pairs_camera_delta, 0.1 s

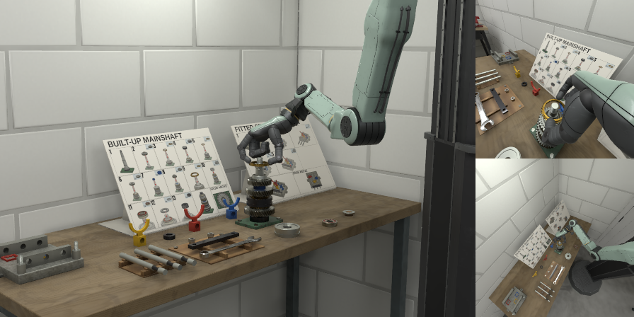R 66 16 1948, -14 95 -28, -95 -5 30, 33, tips 22 21 133, 21 92 134, 8 54 76, -13 52 67. Base. Camera 1362, 0 -98 -17

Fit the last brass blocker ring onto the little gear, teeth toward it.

position x=+0 y=+22 z=+4 rotation rx=+0.2 ry=+0.1 rz=+0.1 grip=-15 thumb thumb_x=+0 thumb_y=+12 thumb_z=-3 index index_x=+2 index_y=-12 index_z=-4 middle middle_x=+0 middle_y=-1 middle_z=+1 ring ring_x=+0 ring_y=+0 ring_z=+0 | base forward=+0 left=+0 turn_left=+0.0
